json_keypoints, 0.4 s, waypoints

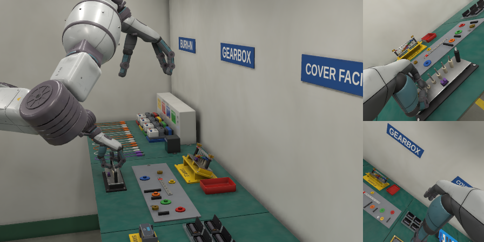R 630 -290 538, 0 0 -100, 100 0 0, 119, tips 21 -14 152, 30 130 154, 6 130 155. L 617 295 39, 2 -4 -100, -94 34 -3, 0, tips 24 -43 133, 27 -71 135, 8 -56 78. Base. Camera 266 -1655 691, 32 92 -22, 94 -34 -2
{"right": {"points": [629.8, -289.8, 658.3, 560.4, -289.5, 538.2, 699.4, -289.6, 538.3], "thumb": [21.3, -13.6, 151.9], "index": [30.0, 129.6, 153.6], "middle": [5.7, 130.3, 154.5]}, "left": {"points": [614.7, 299.6, 159.0, 607.8, 298.1, 38.8, 626.6, 291.2, 39.5], "thumb": [24.3, -43.1, 133.2], "index": [27.4, -70.6, 135.4], "middle": [8.4, -55.7, 78.5]}, "base": [0.0, 0.0, 0.000]}

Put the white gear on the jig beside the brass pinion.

{"right": {"points": [630.2, -289.0, 657.6, 560.7, -289.0, 537.6, 699.7, -289.0, 537.7]}, "left": {"points": [614.3, 300.3, 160.8, 607.6, 298.1, 40.5, 626.7, 291.1, 41.3], "thumb": [24.3, -42.1, 133.3], "index": [27.3, -71.5, 135.4], "middle": [8.4, -55.4, 78.6]}, "base": [0.0, 0.1, 0.000]}
